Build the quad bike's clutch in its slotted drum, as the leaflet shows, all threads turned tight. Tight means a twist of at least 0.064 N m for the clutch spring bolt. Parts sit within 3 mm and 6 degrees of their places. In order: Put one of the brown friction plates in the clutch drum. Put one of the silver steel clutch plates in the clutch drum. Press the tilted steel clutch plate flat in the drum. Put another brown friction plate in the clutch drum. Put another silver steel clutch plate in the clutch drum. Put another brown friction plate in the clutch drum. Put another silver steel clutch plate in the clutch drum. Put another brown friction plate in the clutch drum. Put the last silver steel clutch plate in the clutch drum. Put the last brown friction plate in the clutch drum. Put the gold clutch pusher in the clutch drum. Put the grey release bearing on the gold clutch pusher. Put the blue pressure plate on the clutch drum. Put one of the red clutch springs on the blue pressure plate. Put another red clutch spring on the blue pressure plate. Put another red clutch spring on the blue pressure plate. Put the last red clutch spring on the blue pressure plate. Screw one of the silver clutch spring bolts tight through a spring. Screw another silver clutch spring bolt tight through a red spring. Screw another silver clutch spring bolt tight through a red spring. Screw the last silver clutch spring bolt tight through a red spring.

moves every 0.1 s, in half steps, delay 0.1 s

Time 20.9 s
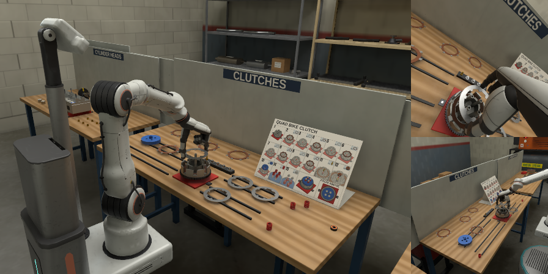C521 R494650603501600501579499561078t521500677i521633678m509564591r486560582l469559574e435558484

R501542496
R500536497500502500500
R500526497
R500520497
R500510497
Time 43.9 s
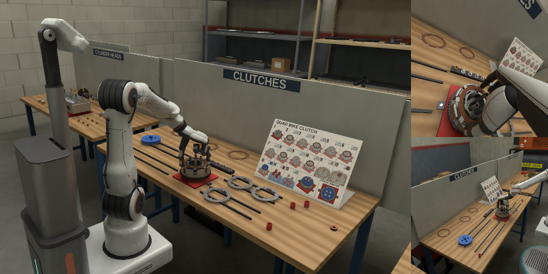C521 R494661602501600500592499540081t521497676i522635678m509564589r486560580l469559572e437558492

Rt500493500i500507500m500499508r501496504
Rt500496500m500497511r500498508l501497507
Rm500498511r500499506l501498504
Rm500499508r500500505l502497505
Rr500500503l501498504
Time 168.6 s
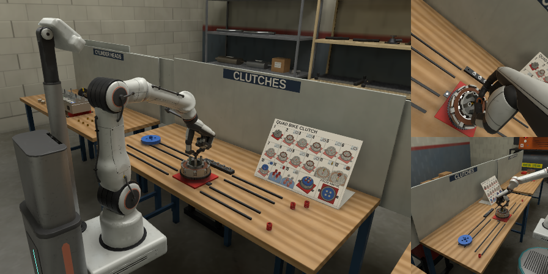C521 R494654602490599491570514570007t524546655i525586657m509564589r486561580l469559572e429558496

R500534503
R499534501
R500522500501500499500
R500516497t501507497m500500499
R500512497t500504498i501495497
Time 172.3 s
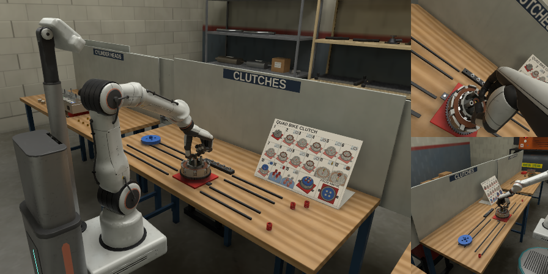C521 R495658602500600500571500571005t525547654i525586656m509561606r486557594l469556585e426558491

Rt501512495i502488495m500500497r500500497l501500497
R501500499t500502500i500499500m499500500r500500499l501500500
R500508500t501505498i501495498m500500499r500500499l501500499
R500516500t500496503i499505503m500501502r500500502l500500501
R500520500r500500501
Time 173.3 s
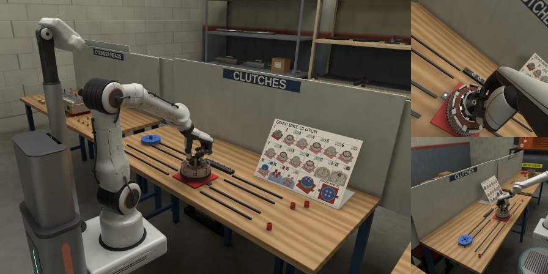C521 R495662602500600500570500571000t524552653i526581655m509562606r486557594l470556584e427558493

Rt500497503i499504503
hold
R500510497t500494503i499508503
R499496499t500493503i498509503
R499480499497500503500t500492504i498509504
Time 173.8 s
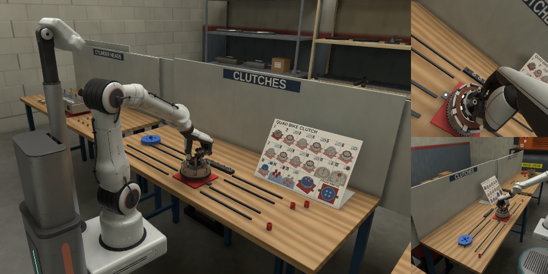C521 R495663602500600500570499571000t524552653i526581655m509562606r486557594l470556584e427558493

R497464500497500503500t500494502i499504501
R497456500497500503500t500500499i500498499
R497470500t500503498i501496498
hold
R501498499
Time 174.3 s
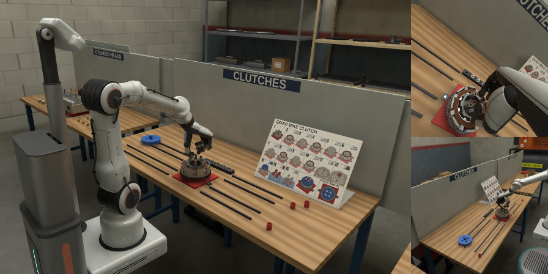C521 R494655602498600498570502571008t524546655i525588658m509562606r486557594l470556584e426558491

hold
hold
Rt500496505i498506507
Rt500479518i496525519
Rt500459522i496547520
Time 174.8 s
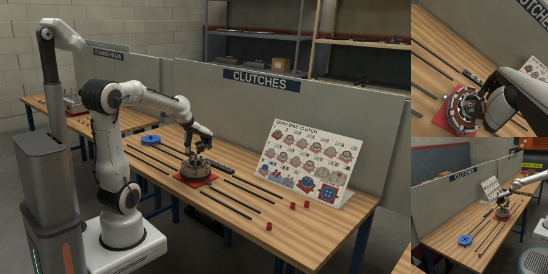C521 R494655602498600498570503571010t524545658i524590662m509562606r486557594l470556584e426558491

Rt499451516i497548511
Rt498458503i500530501
Rt497476497i501516497
hold
hold
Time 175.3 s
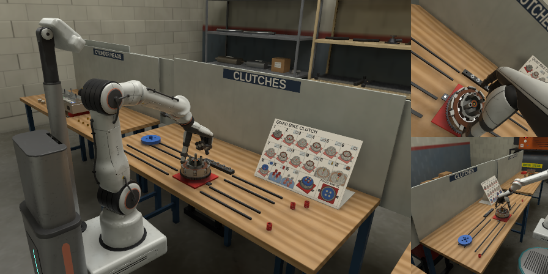C521 R494655602498600498570503571097t522486676i521646677m509562606r486557594l470556584e426558491

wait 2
Rt500505502i500495502
Rt500511502i500488502
Ri500489502
Rt500506500
Rt500503500i500496500
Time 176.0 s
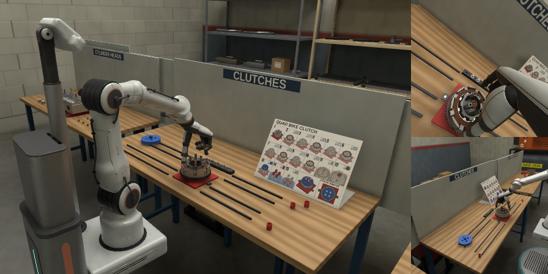C521 R494655602498600498570503571084t521494677i521637678m509562606r486557594l470556584e426558491

Rt500503500
Rt500504500i500497500
Ri500497500
Rt500503500i500497500
Rt500504500i500497500
Ri500497500
Rt500504500i500497500
Rt500503500i500497500
Rt500503500i500497500
Rt500503500i500497500
Rt500504500i500497500
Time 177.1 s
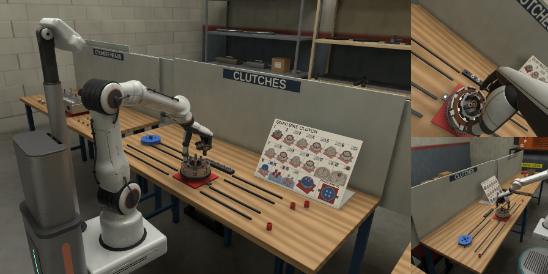C521 R494655602498600498570503571067t521506677i522626678m509562606r486557594l470556584e426558491

Ri500497500
Rt500503500i500497500
Rt500504500i500497500
Ri500496500
Rt500504500
Rt500504500i500496500
Ri500496500
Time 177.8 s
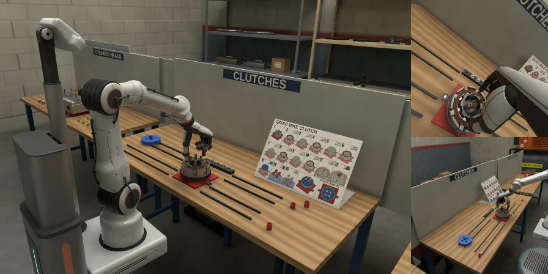C521 R494655602498600498570503571057t521513677i522619678m509562606r486557594l470556584e426558491

Rt500504500i500496500
Rt500504500i500496500
Rt500504500i500495500
Rt500504500i500495500
Rt500504500i500495500
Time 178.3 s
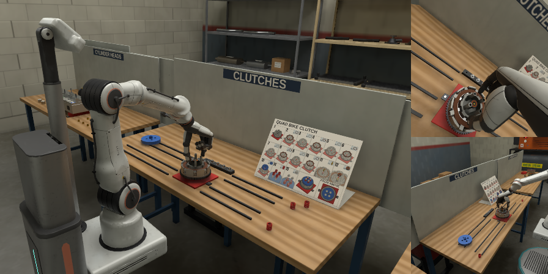C521 R494655602498600498570503571049t521518677i522613678m509562606r486557594l470556584e426558491

Rt500504500i500495500
Rt500504500i500494500
Rt500504500i500494500
Rt500505500i500494500
Rt500505500i500494500
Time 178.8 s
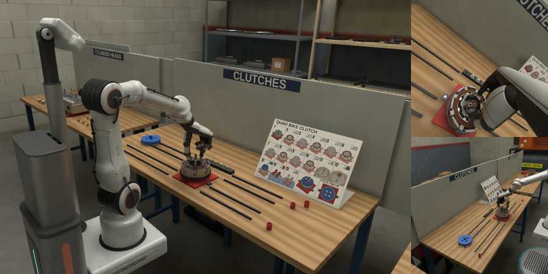C521 R494655602498600498570503571037t522524677i522604678m509562606r486557594l470556584e426558491

Rt500505500i500494500
Rt500505500i500494500
Rt500505500i500494500
Rt500505500i499494500
Rt500505500i500493500
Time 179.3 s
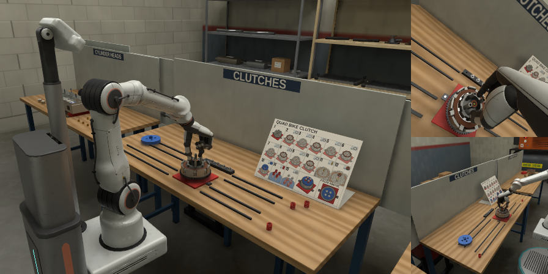C521 R494655602498600498570503571025t521532677i522595679m509562606r486557594l470556584e426558491

Rt500505500i500493500
Rt500506500i501493500
Rt500506500i501493500
Rt500506500i501493500
Rt499506500i500493500
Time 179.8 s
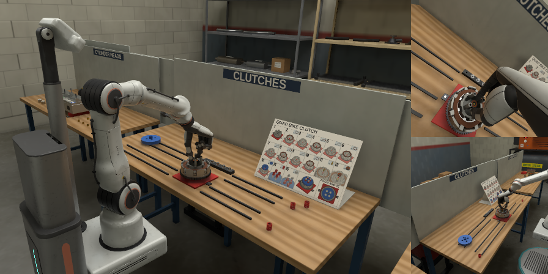C521 R494655602498600498570503571012t522540677i523585679m509562606r486557594l470556584e426558491

Rt500506500
Rt500506499
Rt500506499i500499499
Rt500505500
Rt500504500
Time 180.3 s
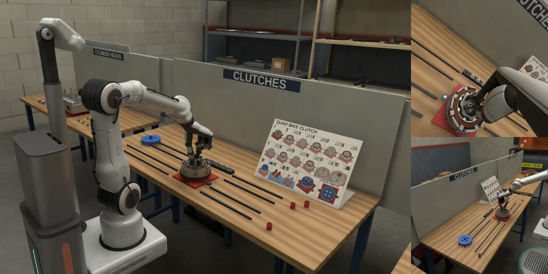C521 R494655602498600498570503571000t522549676i523578678m509562606r486557594l470556584e426558491

Rt500504500
Rt500504499i501495499m500499499
Rt499500500i500501500m500499500
Rt500504499i500497499m500500499
Rt501513496i502489496m500500496r500501497l501500497
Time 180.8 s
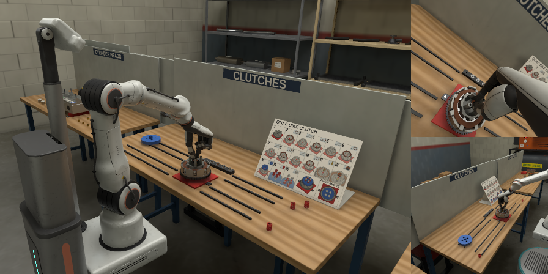C521 R494655602498600498570503571000t521554676i523577678m509562605r486557594l470556584e426558491

Rt502521492i503480492r500500496
Rt499496501i499504501m499500500r500500499l501500500
Rt500496502m500500503r500500503l500500502
Ri499506502r500500503
Rm500500502l500500502
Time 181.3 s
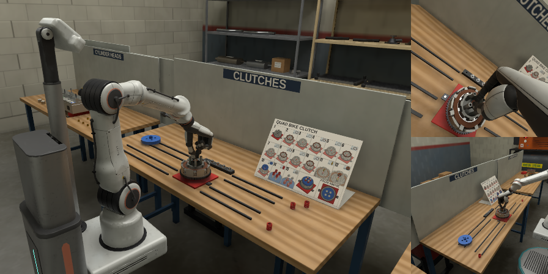C521 R494655602498600498570503571000t521554676i523578678m509562604r486557593l470556584e426558491

hold
hold
R500506500
R500514500
R500518500
R500516500
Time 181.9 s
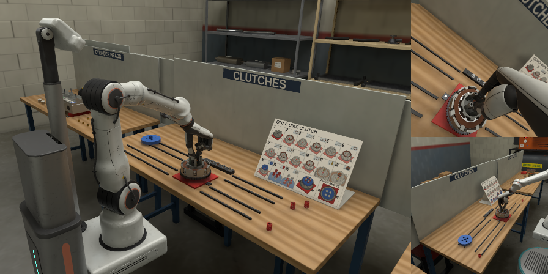C521 R495657603498600498570503571000t521554677i523580679m509562605r486557594l470556585e427558492

R499520499
R499526499t500501499
R500528497i500501500
R500530497
R500526497t501502500i500501500
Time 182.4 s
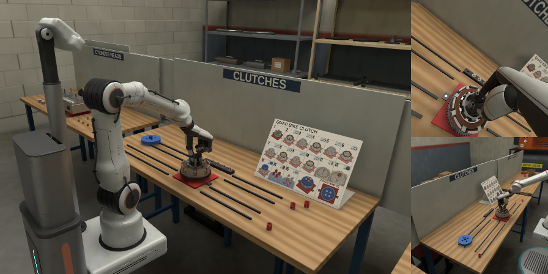C521 R495659603498600499570502571000t520553676i523579678m509562605r486557594l470556585e427558493

R499522496t501504499i500498500
Rt502512497i501491497m500500497r500500497l500500497
Rt503521493i503482493m500499495r500500496l501500496
Rt503522492i503481492r500500496
R497514497t503520493i503484494m500500495r500500496l501501496
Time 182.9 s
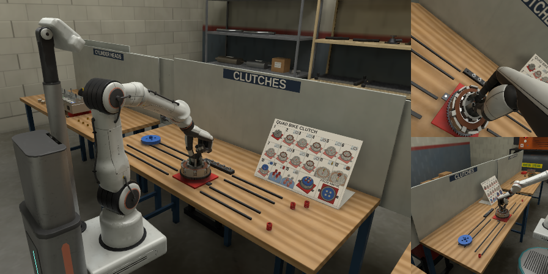C521 R495659603499600499570501571000t520553676i523576677m509561602r486557591l470556582e427558493

R499502499t503517495i503486495m500500497
R499498499t501507498i501493498m500500499r500500499l500500499
R499498499499500501500t500499500i500499499m500500503r500500502l500499502
Rt500498500i499500499
Rt500497500i500501499m500500502r500500502
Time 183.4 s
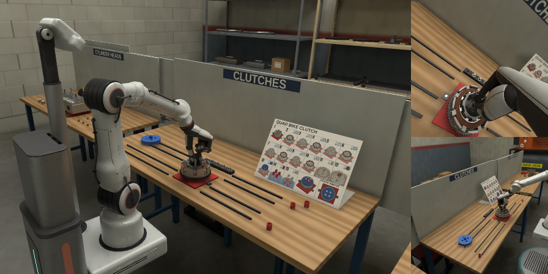C521 R494659603498600498571503571000t520553676i523577677m509561600r486557589l470556580e427558493

Rt500498500i500502500
Rt500497500i499503500
hold
Rt500499500
R500490500t501495500i499510501m500500501r500500501l500500501
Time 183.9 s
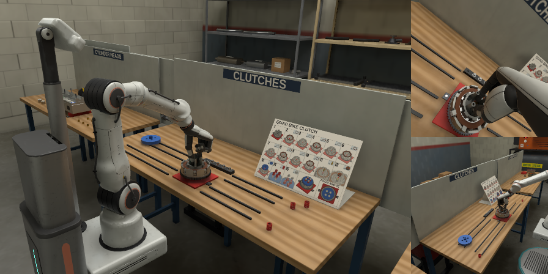C521 R494659603498600498570503571001t520549676i523580677m509561602r487557590l470556581e427558493

R500478500t501492500i498515501m500500502r499500502l500500502
R501470499t501493500m500500503r499500503l500500503
R500470497i499505500
R500480497
Ri500499500
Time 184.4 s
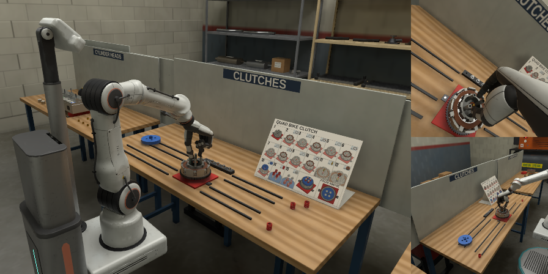C521 R494653603498600498570503571015t521541676i521593678m509562605r486557593l469556584e426558491

R500498500
Rm500500501
Rr500500501
Rt500497501i499504501
Rt500483503i498520503
Rt500463503i499538502m499500500
Rt501456500i500542499m499500500
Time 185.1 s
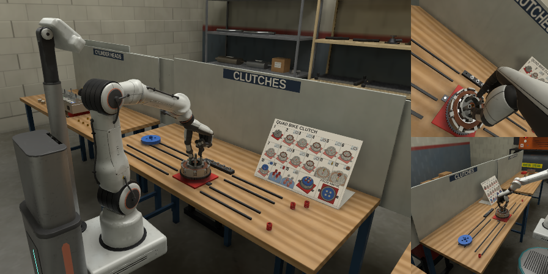C521 R494653603498600498570503571023t521536678i521599679m509562606r486557594l469556584e426558491

Rt501460495i502536495
hold
Rt500489497m501500500
hold
hold
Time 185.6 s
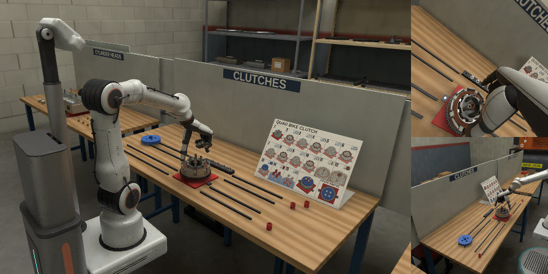C521 R494653603498600498570503571099t521485675i522648676m508562606r486557594l469556584e426558491

hold
hold
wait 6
R490490515500498500500t500504501i499496501
R477484537500496500500
R459494563500494500500
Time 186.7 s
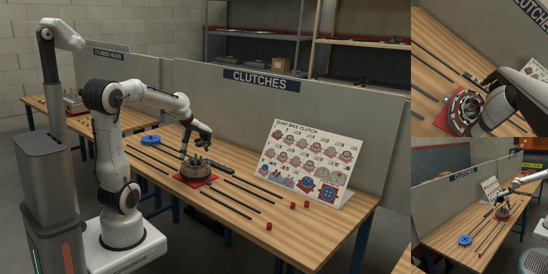C521 R493651606498600498570503572097t521486676i522647677m509562606r486557594l469556584e427558492

R443510587501492499500
R436516597501492499500
R433516603501490499500
R433516603503490500500
R431516601504490501500
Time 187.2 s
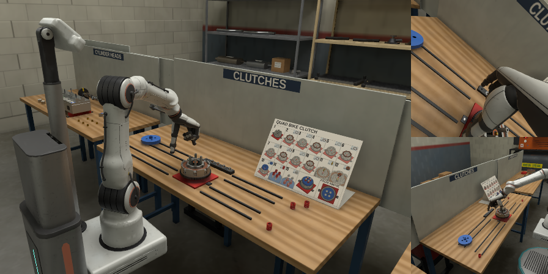C521 R477654631499600497564503577094t521488676i521645677m509562606r486557594l469556584e433558506

R433516600504490501500
R433516603503490500500
R434516601503490500500
R433514600504490501500
R433514600504490501500
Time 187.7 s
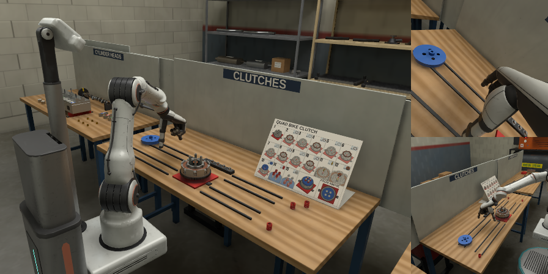C521 R458659659500600497557503582094t521488676i521645677m509562606r486557594l469556584e434564529

R434514601504490501500
R434516601506490500500
R434516601506492500500
R436514600503492500500
R436514600503490500500
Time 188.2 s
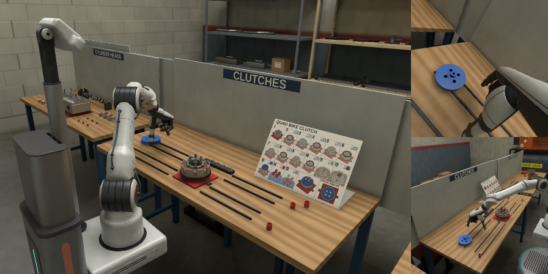C521 R439664687500600498550502587094t521488676i521645677m509562606r486557594l469556584e430577553

R440514593504490501500
R447510580506492500500
R457506568506494500500
R466506554504496501500
R481504532
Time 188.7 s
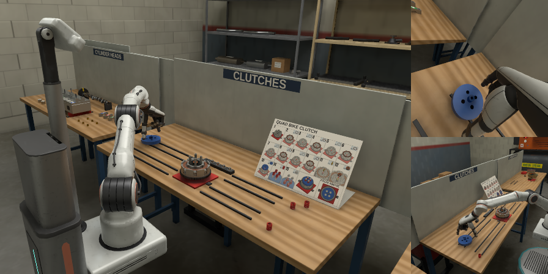C521 R424668709501600498543501590094t521488676i521645677m509562606r486557594l469556584e424600573

R493498513503498500500
hold
hold
R500498497501500501500
hold
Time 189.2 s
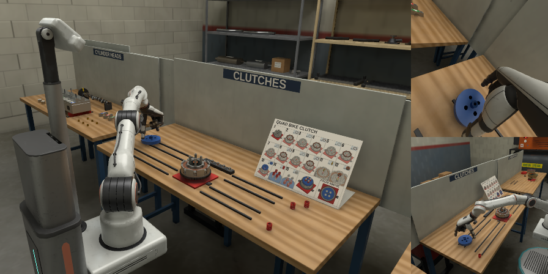C521 R423668713501600499542500591094t521488676i521645677m509562606r486557594l469556584e423608577

R501502499
R501520499
R500538497
R501540496500502500500
R500530497
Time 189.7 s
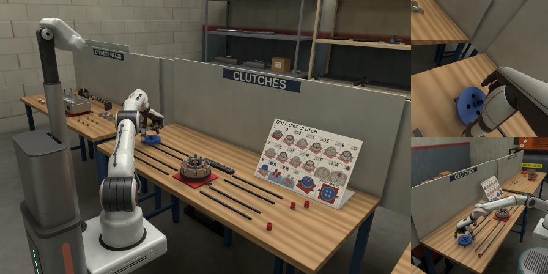C521 R423674713500600499542501591094t521488676i521645677m509562606r486557594l469556584e423608577

R500514497
Rt500505501i500493501
Rt500507501i500492501
R500498497i500493500
Rt500504500i500495500
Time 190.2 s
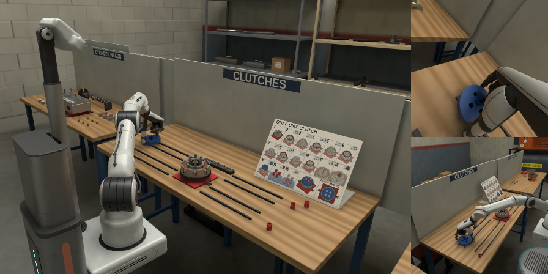C521 R423677713500600500543500590085t522494677i521637678m509562606r486557594l469556584e423608577

Rt500503500i500495500
Rt500503499i500494500
Rt500499500i500499500
Rt500504501i501495501m500500499r500501499l501500499
Rt500511502i501489502m500499495r500500496l501500496
Rt500516502i501484502
Ri500485501m500500495r500500496l501501496
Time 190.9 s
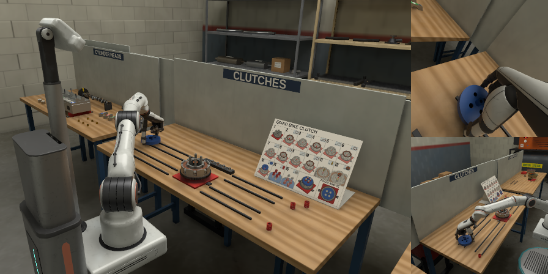C521 R423677713500600500543500590079t522496677i522632678m509561604r486557593l470556583e423608578

Rm500500495r500500496l501501496
Rr500501496
Rm500500496r500501496l500501497
Rm500500496r500501496l500501497
hold
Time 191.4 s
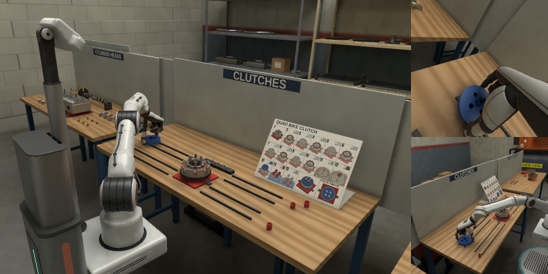C521 R423677713500600500543500590078t521497677i521630679m509561597r486557586l470557578e423608578

Rm500500496r500501496l500501497
R499496496
Rt501515502m500501497r499501497l500501498
Rm500502498r499502498
hold
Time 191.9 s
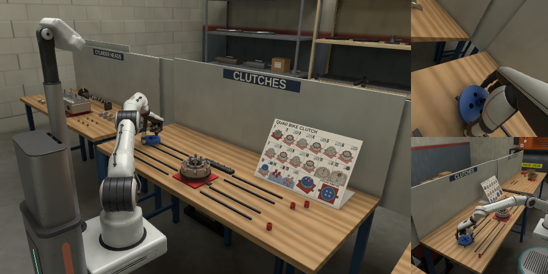C521 R423677713500600500543500590078t521497677i521630678m509562591r486558581l469559573e423608577

hold
R507480484m500501499r500502499
R517464469500502500500
R533454448503504500500
R546460427500506500500
R556460411500508500500
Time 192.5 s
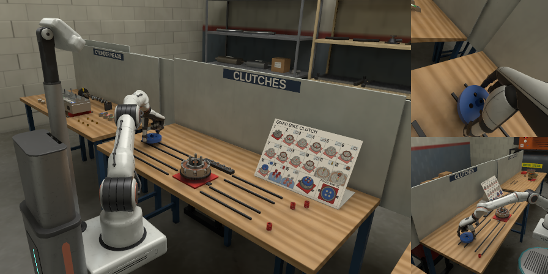C521 R426672707500600500544500590079t522497677i521631678m509564589r486561579l469559573e425597571

R560458404500510500500
R563456399497510500500
R563456399497508500500
R564456397497508500500
R564456397496508499500
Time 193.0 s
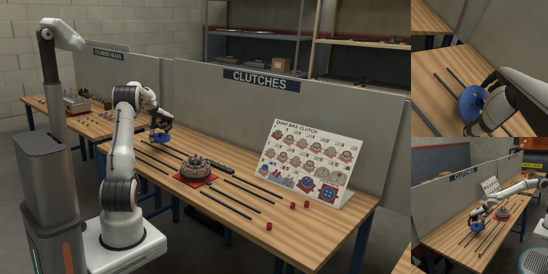C521 R443661681500600502551499586079t522497677i521631678m509564589r486561579l469559573e430574548

R566456399496510499500
R564456400497510500500
R563458401497508500500
R564458400496508499500
R567464397496510499500
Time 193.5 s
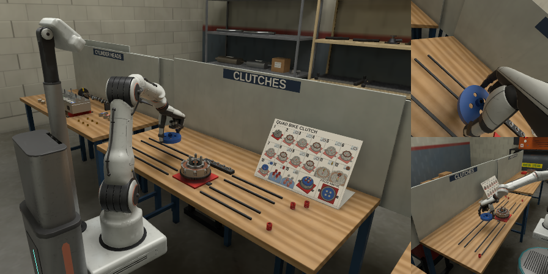C521 R460650654500600502558499581079t522497677i521631678m509564589r486561579l469559573e433562523

R567472397497510500500
R567484394497510500500
R567492394496510499500
R569502393496510499500
R569510396497508500500
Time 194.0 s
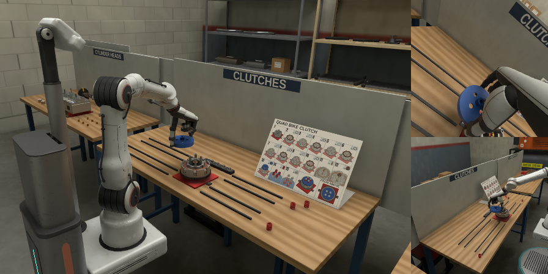C521 R477645628500600502565499576079t522497677i521631678m509564589r486561579l469559573e431558500

R561512408497508500500
R553512420496508499500
R536518445
R517526475497502500500
R506522494
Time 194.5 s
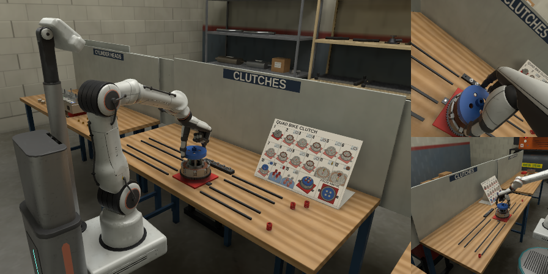C521 R493649603500600501570499571079t522497677i521631678m509564589r486561579l469559573e424559488

hold
R500498500
hold
hold
hold
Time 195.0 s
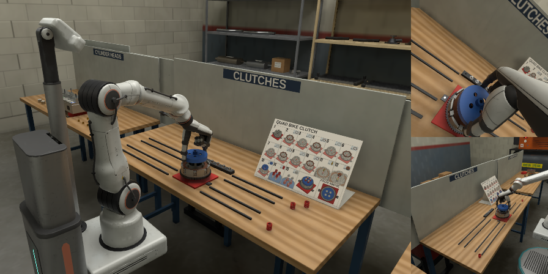C521 R494652602500600500570500571079t522497677i521631678m509564589r486561579l469559573e425559489

hold
R503498500
hold
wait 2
R500498500501502499500
R501500504
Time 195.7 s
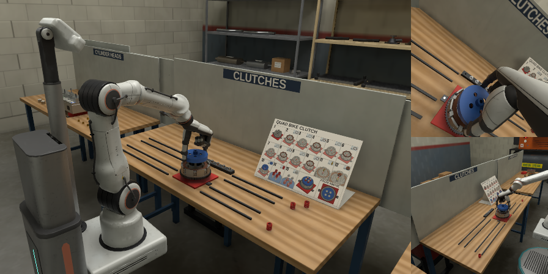C521 R494652602500600500570500571079t522497677i521631678m509564589r486561579l469559573e425559489

hold
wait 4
R500498497
hold
hold
R499498499
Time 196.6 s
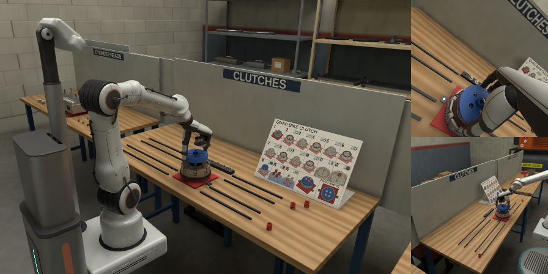C521 R494653603500600500571500570079t522497677i521631678m509564589r486561579l469559573e425559490

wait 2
R501498499497502500500
R501498499494502500500
hold
R500498500
hold
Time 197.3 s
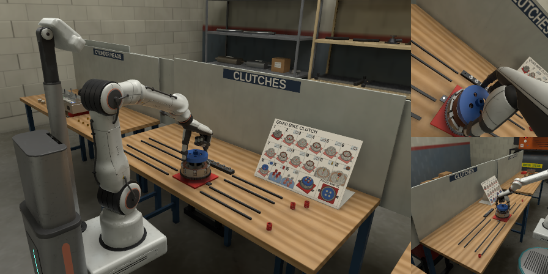C521 R494653603500600498572501570079t522497677i521631678m509564589r486561579l469559573e426558491

hold
R499504499
R499508499
R500510497
R500508497
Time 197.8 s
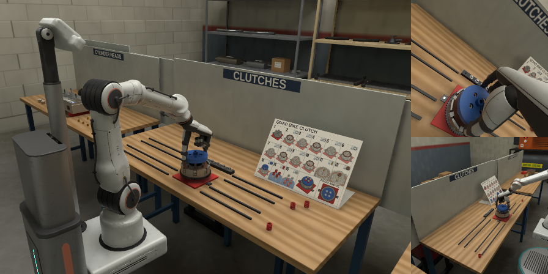C521 R494654603500600498572501570079t522497677i521631678m509564589r486561579l469559573e426558491

R501504499
hold
hold
hold
R499510499
